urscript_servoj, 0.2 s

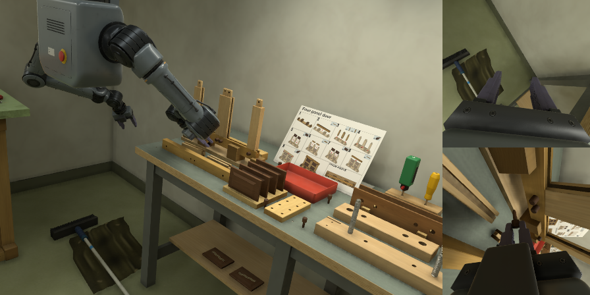R joints 40 29 -73 101 -25 -96 18, 521 -149 877, 63 -41 -65, 67 -13 73, 14. L joints -12 48 -18 109 -9 -56 -79, 454 395 808, 57 23 -79, 68 -67 29, 58. Torso joints 546. Base. Camera -628 -1287 1452, 69 64 -34, 70 -70 12
servoj([0.6961, 0.5073, -1.2790, 1.7552, -0.4412, -1.6684, 0.3207]) # right
rq_move(216) # right
servoj([-0.2131, 0.8396, -0.3169, 1.8988, -0.1566, -0.9748, -1.3754]) # left
rq_move(99) # left
set_torso([0.546])
set_base([0.000, 0.000, 0.0000])

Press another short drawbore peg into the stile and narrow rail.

servoj([0.7392, 0.4325, -1.3568, 1.7069, -0.3654, -1.6984, 0.4550]) # right
rq_move(254) # right
servoj([-0.2140, 0.8398, -0.3153, 1.8988, -0.1587, -0.9733, -1.3744]) # left
